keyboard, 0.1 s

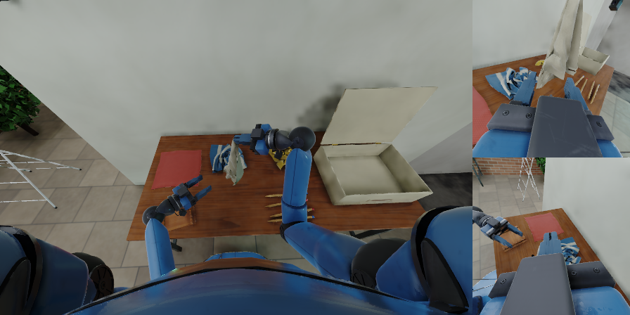R 8 432 404, -82 42 39, 27 -31 91, 2. L -140 624 321, 75 9 66, 66 -1 -75, 59. Base. Camera 874, 0 80 60, 100 0 0

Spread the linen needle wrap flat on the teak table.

R> x2 L> d10 r1 s6 k1 q2 j1 x3
